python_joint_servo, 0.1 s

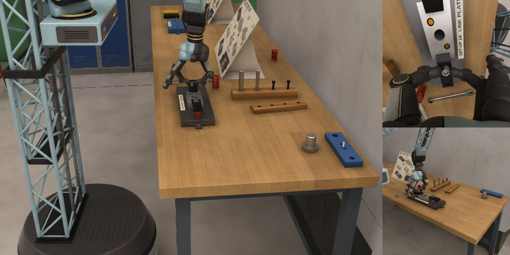R joints 35 54 44 134 98 -34 82, 479 35 69, -7 0 -100, -99 9 7, 15, tips 0 -22 159, 30 99 175, 0 17 160, -30 94 176. Torso joints 678. Base. Camera 517 -1674 775, -2 88 -47, 100 2 -1
arm.servo_j([0.607, 0.939, 0.760, 2.346, 1.714, -0.596, 1.438])
arm.gripper.move(0.015)
arm.move_thumb(0.000, -0.022, 0.159)
arm.move_index(0.030, 0.099, 0.175)
arm.move_middle(0.000, 0.017, 0.160)
arm.move_ring(-0.030, 0.094, 0.176)
torso.move(0.678)
base.move(0.000, 0.000, 0.000)

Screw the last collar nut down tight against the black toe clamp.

arm.servo_j([0.606, 0.937, 0.765, 2.344, 1.722, -0.600, 1.425])
arm.gripper.move(0.017)
arm.move_thumb(0.000, -0.023, 0.158)
arm.move_middle(0.000, 0.018, 0.159)
